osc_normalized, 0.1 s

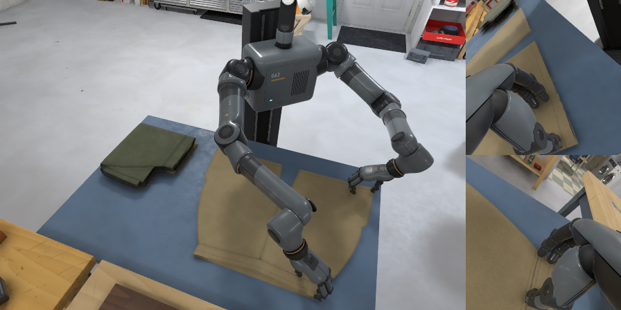R 779 -260 825, 0 0 -100, 84 54 0, 50, tips 16 13 124, 27 80 125, 6 80 125, -16 80 121. L 553 106 824, 0 0 -100, 62 79 0, 50, tips 17 -13 124, 27 -79 125, 6 -80 125, -16 -80 121. Base. Camera 1059 -613 1701, -67 27 -70, 37 93 0

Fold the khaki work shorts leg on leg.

[0.000, 0.001, -0.005, 0.000, 0.000, 0.000, -0.05, 0.000, 0.000, 0.000, 0.000, 0.000, 0.000, 0.000, 0.000, 0.000, 0.000, 0.000, 0.000, 0.000, 0.000, -0.005, 0.000, 0.000, 0.000, -0.04, 0.000, 0.000, 0.000, 0.000, 0.000, 0.000, 0.000, 0.000, 0.000, 0.000, 0.000, 0.000, 0.000, 0.000, 0.000]
